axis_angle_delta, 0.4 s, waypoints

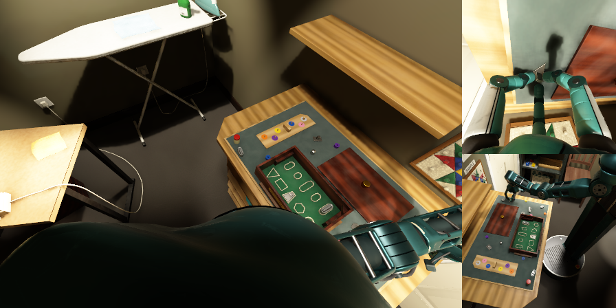R 436 -470 34, 29 2 -96, 79 56 26, 16, tips 0 -17 151, 14 8 151, -13 8 151. Base. Camera 91 29 702, 47 22 -86, 43 -90 0

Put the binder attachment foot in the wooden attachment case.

position: 0.0 0.0 -0.2; rotation: -0.11 0.00 0.99 0.2; gripper: 1.7; thumb: 0.0 -0.1 0.2; index: 0.1 0.0 0.1; middle: -0.2 0.1 0.2
base: 0.0 0.0 -0.1
